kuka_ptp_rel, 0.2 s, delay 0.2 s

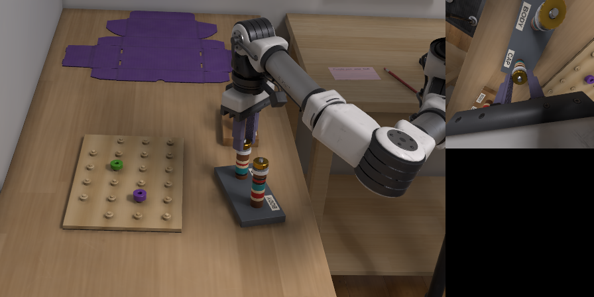R joints -70 95 74 120 78 101 160, 638 71 104, 0 0 -100, 53 85 0, 29. Torso joints 579. Base. Camera 570 1344 866, 7 -85 -52, -99 -12 6

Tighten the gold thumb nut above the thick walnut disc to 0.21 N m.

PTP_REL {A1 0.01, A2 0.00, A3 0.01, A4 0.00, A5 0.00, A6 0.00, A7 0.07}
GRIP(14.8)
